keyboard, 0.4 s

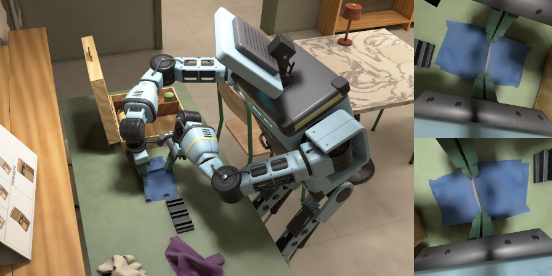R -192 1148 1231, 14 99 4, 36 -1 -93, 2. L -105 1144 1265, -35 93 -14, -37 0 93, 2. Base. Camera 1192, 2 62 78, 100 -3 0

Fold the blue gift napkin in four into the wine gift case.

R> r6 z3 L> r6 z3
